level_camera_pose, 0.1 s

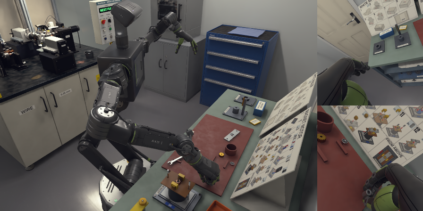R 187 741 604, 0 100 4, 98 0 -17, 5, tips 15 36 124, 24 58 126, 6 53 125, -9 40 61, -21 39 55. L 166 469 1375, 0 100 0, -99 0 15, 96, tips 15 12 123, 21 -106 124, 4 -106 125, -13 -107 122, -28 -104 102. Base. Camera 775, -1 53 85, 100 1 0
R547685401500600504598500483005t500500500i500500500m500500500r500500500l500500500 L542617594500600500401500515096t500500500i500500500m500500500r500500500l500500500 B500500500

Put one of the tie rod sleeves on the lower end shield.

R547684401500600504598500483000t501507498i499494498m500497499r500500498l500500498 L541617594
